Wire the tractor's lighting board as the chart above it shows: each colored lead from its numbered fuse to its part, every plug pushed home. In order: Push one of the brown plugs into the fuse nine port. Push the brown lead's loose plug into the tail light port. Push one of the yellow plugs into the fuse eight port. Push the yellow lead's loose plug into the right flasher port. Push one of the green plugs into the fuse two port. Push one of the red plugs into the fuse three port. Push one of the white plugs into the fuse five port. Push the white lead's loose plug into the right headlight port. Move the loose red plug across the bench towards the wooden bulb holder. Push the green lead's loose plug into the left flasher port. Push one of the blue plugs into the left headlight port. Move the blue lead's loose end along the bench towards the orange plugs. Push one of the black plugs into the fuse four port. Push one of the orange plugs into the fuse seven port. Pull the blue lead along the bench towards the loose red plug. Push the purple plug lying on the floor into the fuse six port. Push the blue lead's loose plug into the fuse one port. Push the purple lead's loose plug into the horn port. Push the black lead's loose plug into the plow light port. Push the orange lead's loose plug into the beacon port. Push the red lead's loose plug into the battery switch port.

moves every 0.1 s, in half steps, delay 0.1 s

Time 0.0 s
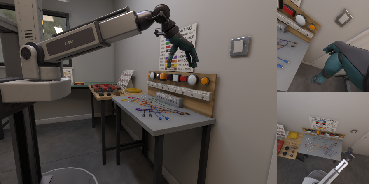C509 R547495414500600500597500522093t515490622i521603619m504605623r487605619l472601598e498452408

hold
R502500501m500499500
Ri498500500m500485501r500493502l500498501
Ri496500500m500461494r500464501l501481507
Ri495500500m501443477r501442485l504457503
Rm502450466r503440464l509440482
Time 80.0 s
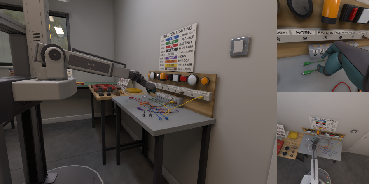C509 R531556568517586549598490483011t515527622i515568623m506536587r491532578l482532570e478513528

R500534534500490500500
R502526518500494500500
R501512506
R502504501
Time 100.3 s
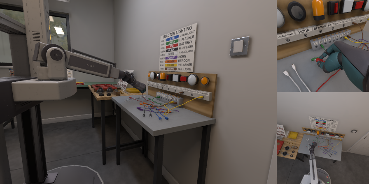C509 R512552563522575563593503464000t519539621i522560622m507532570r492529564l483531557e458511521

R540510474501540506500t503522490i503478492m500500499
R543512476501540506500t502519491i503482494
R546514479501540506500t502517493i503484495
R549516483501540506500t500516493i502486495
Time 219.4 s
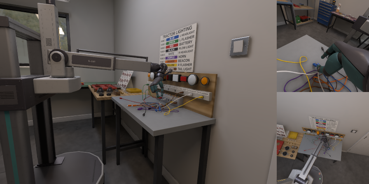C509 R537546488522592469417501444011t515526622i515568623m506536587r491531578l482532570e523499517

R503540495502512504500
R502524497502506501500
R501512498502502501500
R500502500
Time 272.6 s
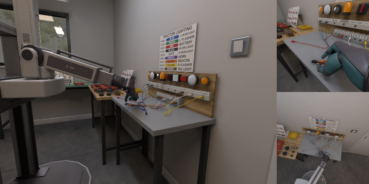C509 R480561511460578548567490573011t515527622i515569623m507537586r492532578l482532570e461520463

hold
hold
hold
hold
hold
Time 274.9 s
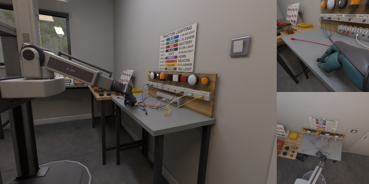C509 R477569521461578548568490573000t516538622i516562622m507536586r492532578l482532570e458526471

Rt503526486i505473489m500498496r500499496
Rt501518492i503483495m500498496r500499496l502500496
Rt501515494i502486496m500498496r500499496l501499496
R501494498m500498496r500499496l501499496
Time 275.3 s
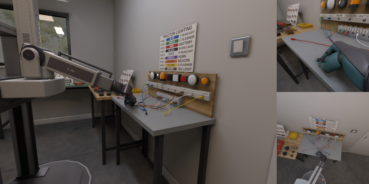C509 R477570521460578548568490573000t516539621i516560622m507534582r492530573l483531565e458527471

R503482499t501515495i502486496m500499496r500499496l501499496
R507464500500504500500t501514495i502488497m500499496r500499496l501500496
R512446504500510500500t501513495i502490497m500499496r500499496
R518438505501520503500t501512496i502491498m500499496r500499496
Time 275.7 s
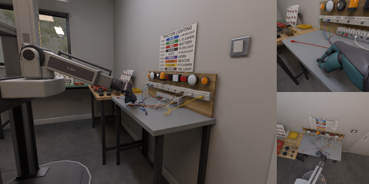C509 R478564521461578549570490571000t515538622i516560622m507533578r492529569l484530560e458523471

R526442508502530504500t501511496i501492498m500499496r500500496l500501498
R532454510504536505500m500499496
R535464510504538505500t501512496i500491498m500500496r500500497
R536474511503538507500t501514495i501490497r500500497
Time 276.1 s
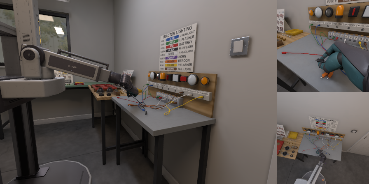C509 R484553523471576557584492554000t515538622i516560622m507532573r492529565l483531557e454514473

R538482512502538504500i502489497m500501497
R537490513502538504500t502515494i502487496
R537494513501538506500t503519492i503481494m500500499
R540496513501538506500t504523489i504478492
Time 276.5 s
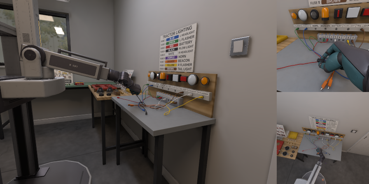C509 R493549527486575565596496526000t514539622i516560622m507533570r492529564l483531556e451510479

R540500516502538504500t504525488i504476491
R539502515502538504500t504524489
R539504515501538506500t504523489i503478492
R539506515499536504500t505522490i502479492
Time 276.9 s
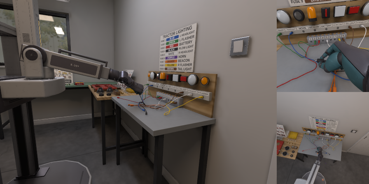C509 R502549530501574568600500499000t513540622i521559622m507533570r492529564l483531556e451509486

R539508515501534503500t504521490
R537508513501532503500t505518492i492485495
R534508514502530504500t507515494i490491497
R534508514502530504500t508513495
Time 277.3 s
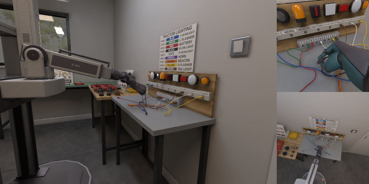C509 R509550533513574566597502478000t508543620i523557622m506533570r492529564l483531556e452510493

R532510513501528503500t509512496i498489496
R534510514501530503500t509511497i499492497
R536510515501532506500t509509498i499494498m501500501r499501499l501500502
R540512516501534506500t509508499i500496499m501500503r499501501l501500504
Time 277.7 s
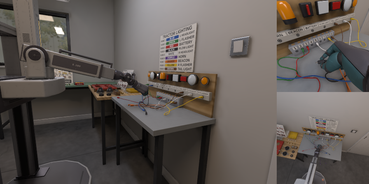C509 R517553536527574562589506455000t507539622i517558621m507533570r492529564l483531556e456511505

R543514518501536506500t508508498i500496499m500500506r499501503l500500505
R548514519501538506500t507507498i500496499m500501507r500501505l500500506
R548514519501538506500t505507498i500496499m500501507r500501505l500500506
R550516520502538504500i500496499m500501507r500501504l500500506
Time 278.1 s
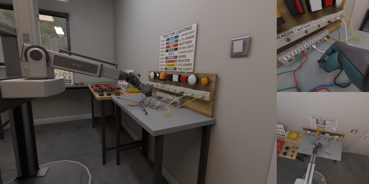C509 R526555540538574555576509435000t511538623i517560622m507533575r492530569l483531561e462512514

R553516522502538504500t504510497i501493498
R553516522501536506500t503512496i501491498m500500502r500500499l501500500
R554516523501536506500t503513496i501489497m500499499r500499496l501500498
R551516521502530504500t504517493i502484495m500499498l501500497
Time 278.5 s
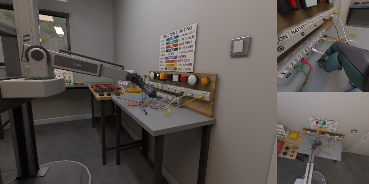C509 R539559545550576542553512416000t513538623i516561622m507534577r492530571l483531564e476515532

R545516519501524503500t504521492i503481494m500499496r500499496l501500497
R536514515501516503500t504520492i503483495m500499496r500499496l501500497
R526510511t503515494i502487496m500499496r500499496l501500497
R515506506t503511497i501491498r499500497
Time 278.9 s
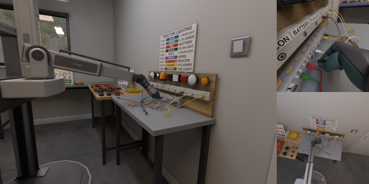C509 R546562548554576536542514410000t513538623i517560622m507533574r492529567l483530560e484517540

Rt503510497i501493498m500499500l501501501
Rt503510497i501494499m500500503r499501501l501501503
Rm500501504r500501502l501501504
Rm500501504r500501502
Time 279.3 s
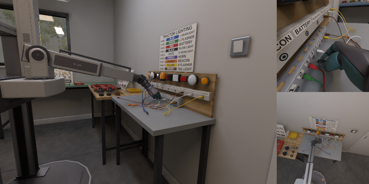C509 R547562549554576536542514410000t513537624i517560622m507533574r492529567l483531560e486518541

Rt502509497i500494499r500500502l501500503
R502500497i500495499m500500504r499500502l501500503
Rm500500504r499500502l500500503
Rl500501503
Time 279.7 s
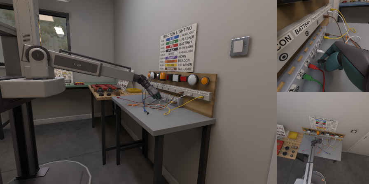C509 R547562549554576536542514410000t513537623i516560622m507533576r492529570l483531563e486518541

R499498497t502510497i501493499
Rr500500499l501500501
Rm500500502l501500500
R502500497500502500500
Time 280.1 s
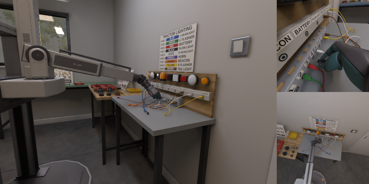C509 R547562548554576536542514410000t513538623i516560622m507533577r492530571l482531564e486518540

R508502496500510500500
R512504494500516500500
R513504492500518500500
R514502490500518500500
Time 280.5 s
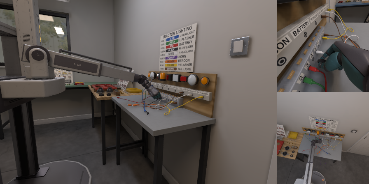C509 R549563547557576531533513407000t513538623i516560622m507533577r492529571l482531564e489518543

R509500494498512499500
hold
hold
hold
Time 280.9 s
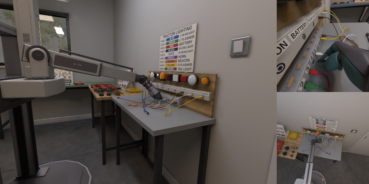C509 R550563547559576527528513405000t513538623i516560622m507533577r492529571l482531564e490519545

R501500498502494501500
R503498499502486501500
R504498498501482503500
R506498499501484503500
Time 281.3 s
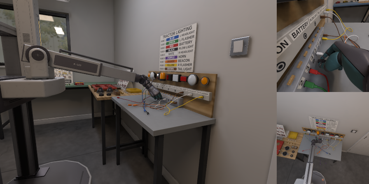C509 R550563547556577532536513407000t513538623i516560622m507533577r492529571l482531564e490518542

R508498503
R509498504500496500500
R508500503
R507500500
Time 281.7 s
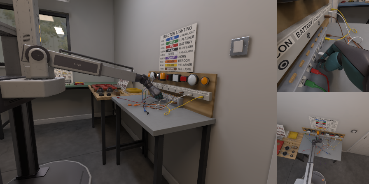C509 R552563548554577535539514409000t513538623i516560622m507533577r492529571l482531564e491518541

hold
hold
hold
R502500504
